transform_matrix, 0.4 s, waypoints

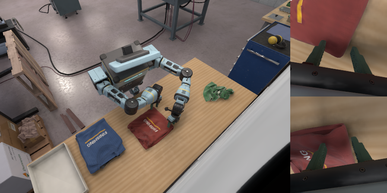R 337 84 51, 15 -25 -96, -5 96 -26, 56. L 562 100 47, 7 -25 -97, -8 96 -25, 56. Base. Camera 931 -373 1207, -51 32 -80, 56 83 -3
right matrix: -0.987 -0.054 0.154 0.337 -0.093 0.963 -0.253 0.084 -0.135 -0.264 -0.955 0.051; gripper: 0.056
left matrix: -0.994 -0.078 0.075 0.562 -0.094 0.965 -0.246 0.100 -0.053 -0.251 -0.966 0.047; gripper: 0.056
base: 0.000 0.000 0.000

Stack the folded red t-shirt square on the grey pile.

right matrix: -0.987 -0.055 0.151 0.338 -0.091 0.965 -0.245 0.081 -0.132 -0.256 -0.958 0.027
left matrix: -0.994 -0.078 0.075 0.561 -0.094 0.965 -0.246 0.097 -0.054 -0.252 -0.966 0.021
